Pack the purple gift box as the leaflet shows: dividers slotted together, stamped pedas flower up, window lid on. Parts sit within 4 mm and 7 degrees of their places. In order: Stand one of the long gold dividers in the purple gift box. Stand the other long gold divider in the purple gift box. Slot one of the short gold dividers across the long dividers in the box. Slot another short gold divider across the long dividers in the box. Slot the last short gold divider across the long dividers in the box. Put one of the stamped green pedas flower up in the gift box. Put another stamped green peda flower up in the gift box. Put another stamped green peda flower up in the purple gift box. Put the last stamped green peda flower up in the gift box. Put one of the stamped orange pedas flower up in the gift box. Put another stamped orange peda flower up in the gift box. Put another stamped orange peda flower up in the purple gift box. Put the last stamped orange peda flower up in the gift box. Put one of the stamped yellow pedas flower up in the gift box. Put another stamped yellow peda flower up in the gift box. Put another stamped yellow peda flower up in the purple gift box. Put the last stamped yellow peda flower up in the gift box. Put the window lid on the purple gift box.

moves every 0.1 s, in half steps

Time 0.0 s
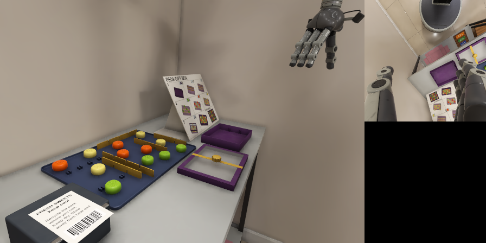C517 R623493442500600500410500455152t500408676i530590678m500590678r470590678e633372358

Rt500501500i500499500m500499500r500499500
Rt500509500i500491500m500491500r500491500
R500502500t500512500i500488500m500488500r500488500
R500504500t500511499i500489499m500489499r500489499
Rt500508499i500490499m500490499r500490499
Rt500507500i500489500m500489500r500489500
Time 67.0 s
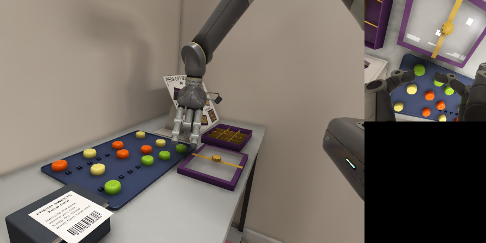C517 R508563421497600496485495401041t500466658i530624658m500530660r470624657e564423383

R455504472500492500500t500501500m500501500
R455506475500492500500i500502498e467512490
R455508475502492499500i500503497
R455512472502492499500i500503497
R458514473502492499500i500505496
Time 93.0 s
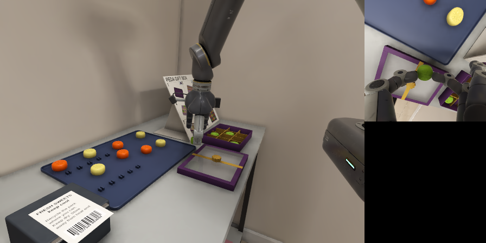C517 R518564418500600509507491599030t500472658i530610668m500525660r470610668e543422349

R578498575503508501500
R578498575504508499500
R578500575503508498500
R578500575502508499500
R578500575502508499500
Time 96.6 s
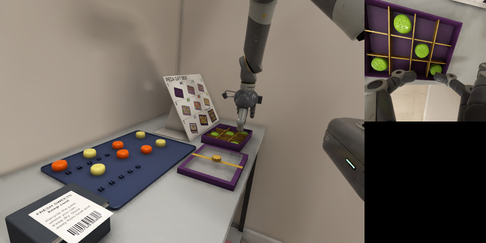C517 R570566467505599512543486589039t500468658i530624657m500530660r470625657e553432386

R426494424496526501500
R424498428496526501500
R423500434496524501500r500501499
R419500438496522501500
R412500443497522502500
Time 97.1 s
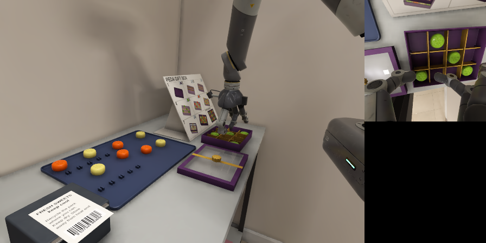C517 R549565447507599508563489577040t500467658i530625657m500530660r470623658e541430368

R408502448497522502500
R409502452497522502500
R408500458497520502500
R404500460497518502500
R403500466498518501500
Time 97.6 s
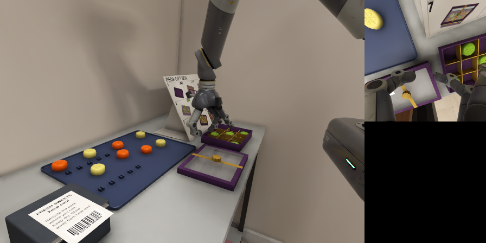C517 R523565435506600505577492563040t500467658i530625657m500530660r470623658e531435355

R401500469499518503500
R400500472498518504500
R400502472498518504500
R400502475499516503500e467540472
R399502473499516503500
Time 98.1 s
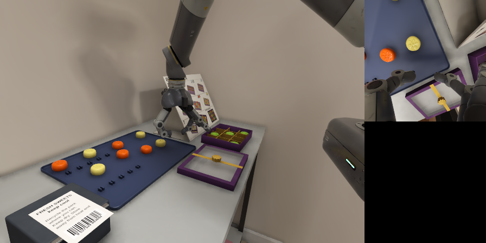C517 R496566427505600503587494548040t500467658i530625657m500530660r470623658e521445346

R400506472498518504500
R407510475498516504500
R423518481499512503500
R445524486499508503500
R474516493499504503500
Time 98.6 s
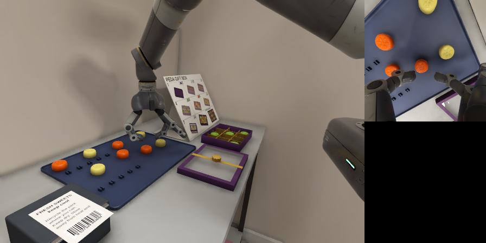C517 R473569421504600501593496536040t500467658i530625657m500530660r470623658e514457343

hold
R500498500501500502500
hold
R500500500
R501502502t500501500m500499499
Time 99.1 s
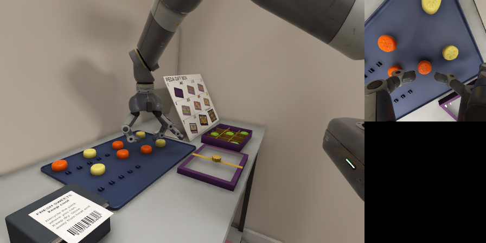C517 R472570420503600501594496535040t500467658i530625657m500530660r470623658e514457343

R501516502500496500500t500503499i500498502m500496498r500500499
R500532500500492500500t500504500i500500499m500496500r500502498
R500538500500494500500t500505500i500500499m500496500r500502498
R500532500i500501499m500496501
R500518500t500503500m500495500
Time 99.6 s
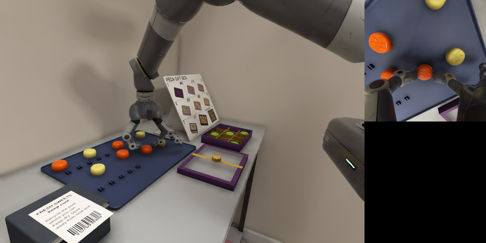C517 R472577421504600501592496539031t500471658i530624657m500526660r470621660e513461345

R500506500t500499500m500499500
R500504500t500500499i500497503m500497498r500502498
Rt500501499i500493506m500496498r500498502
Ri500493506r500495504
Ri500492506r500495504
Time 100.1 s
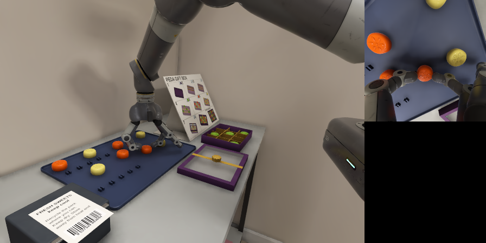C517 R472578421503600501592496539031t500471657i530620661m500525659r470619662e513461345

R502498499500498500500i500492506r500495504
R508476502i500492506r500495504
R522452507500498500500t500502499i500492505
R548444519500496500500i500494504r500498501
R575452527500492500500m500497500r500501499
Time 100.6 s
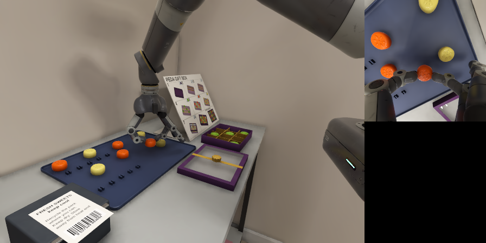C517 R477570422503600502591496541030t500471657i530608669m500524659r470612668e516454344

R591466533499490498500t500502500i500498501
R597478534499490498500i500499500r500505496
R597490534501490497500t500503500i500501499
R597496534501490497500t500503499r500506496e524472525
R597498534501488497500i500503499e524476530
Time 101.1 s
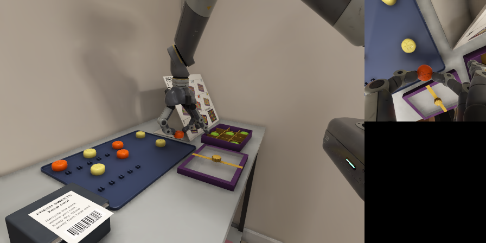C517 R503565432503600502586496550030t500471658i530607670m500524660r470610669e524442350

R598500536501488497500i500502499e525476534
R598500536500490500500i500501499r500504497e527476537
R598500536500490500500e531478540
R597500534501490497500
R597498534501490497500
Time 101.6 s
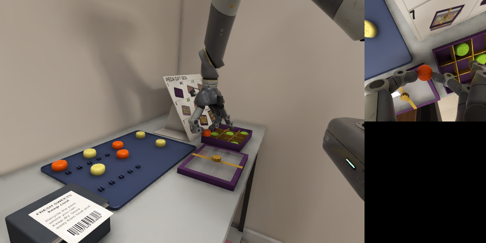C517 R531565441504600503580495559030t500471658i530609669m500524660r470615665e533435361

R597500534502490499500
R600502535502490499500
R597502534502490499500
R594504534500490500500
R578510528499492498500
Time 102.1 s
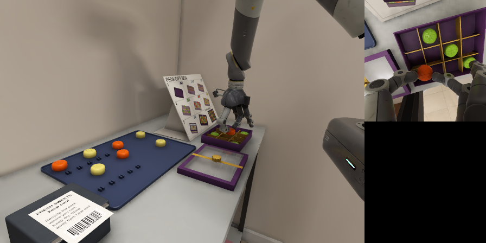C517 R557565451504600504574495567030t500471658i530609668m500524660r470615665e544431375

R559514521501494497500
R528508510
hold
hold
R500500500
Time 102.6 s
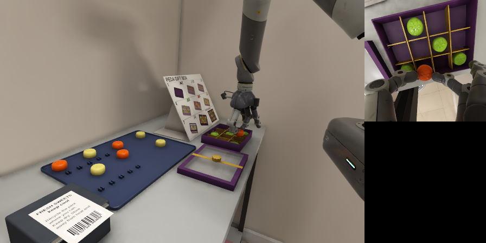C517 R565567454504600504572494569030t500471658i530609668m500524660r470615665e546432379

R500504500
R502516499500502500500
R502530499500504500500
R502534499
R499530498t500502500i500501500
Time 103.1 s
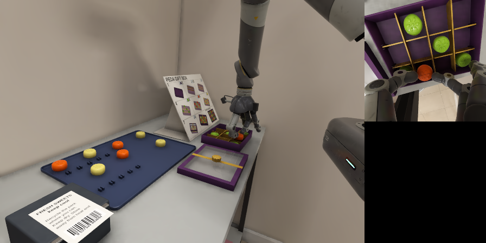C517 R566573453505600504573494568030t500471658i530609668m500524660r470615665e545435382

R500518500t500501500m500499500
Rt500499500i500499500m500501500
Rt500497500i500499500m500503500
hold
Rt500499500i500507495m500503500r500504497
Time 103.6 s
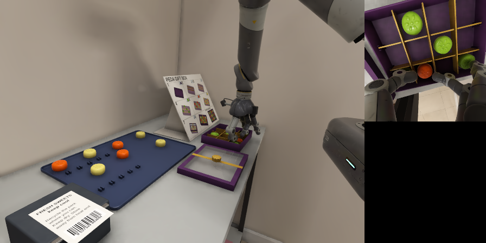C517 R566575453505600504573494568034t500470658i530609668m500527660r470615665e545436383

Ri500510493r500506495
R498496497i500510493
R492478484500496500500i500508494r500505495
R484458465500488500500t500498500i500506495m500503500r500505496
R469460439501480502500i500505496r500505496
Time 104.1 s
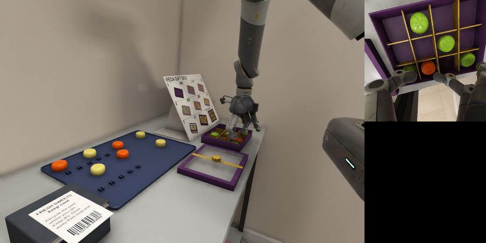C517 R564570450504600504570494571036t500469658i530621659m500529661r470619662e546432378

R458474415500472500500r500503497
R450488406497470499500r500504496
R443494406497470499500
R433498417498470501500
R421500427498470501500
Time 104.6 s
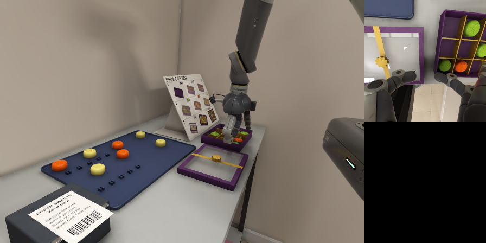C517 R549566426502600505548494587040t500468658i530625657m500531661r470624657e549421360

R411502441497472499500
R403500454497474499500
R398500464498478501500
R395500471498480501500
R393500479498480501500e461526473
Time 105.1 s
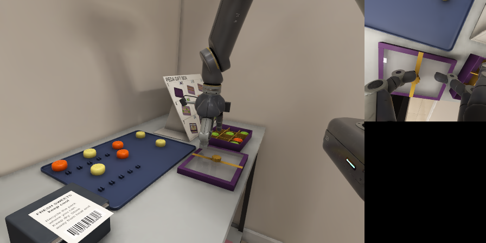C517 R522566414501600505526495596040t500468658i530625657m500531661r470625657e542423349

R392500485498480501500e459530477
R391500488500482500500e462532486
R392500492500484500500e464534493
R393500494498486501500e463536495
R393500494499484503500e463540498
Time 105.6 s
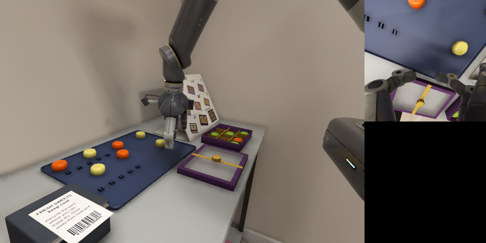C517 R492566411501600504510496599040t500468658i530625657m500531661r470625657e531432345

R392502497499484503500
R392502497499484503500
R391504495499484503500
R396506494501486502500
R414514497501488502500
